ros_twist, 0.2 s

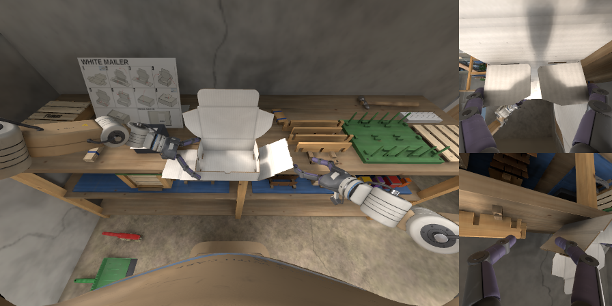R 408 -280 69, 82 31 -48, -36 93 0, 67, tips 0 -42 146, 0 41 147. L 452 107 47, 0 -85 -53, 100 0 0, 126, tips 0 89 137, 0 -89 137. Base. Head 0 52. Camera 98 -1 533, 61 0 -79, 0 -100 0

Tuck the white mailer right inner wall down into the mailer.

right_twist: {linear: {x: 0.009, y: 0.120, z: -0.008}, angular: {x: 0.04, y: -0.07, z: 0.24}}
right_gripper: {position: 0.066}
right_thumb: {thumb_x: 0.000, thumb_y: 0.000, thumb_z: 0.000}
right_index: {index_x: 0.000, index_y: 0.000, index_z: 0.000}
left_twist: {linear: {x: 0.000, y: 0.000, z: 0.000}, angular: {x: 0.00, y: 0.00, z: 0.00}}
left_gripper: {position: 0.126}
left_thumb: {thumb_x: 0.000, thumb_y: 0.000, thumb_z: 0.000}
left_index: {index_x: 0.000, index_y: 0.000, index_z: 0.000}
cmd_vel: {linear: {x: 0.000, y: 0.000}, angular: {z: 0.00}}
head: {pan: 0.00, tilt: 0.00}
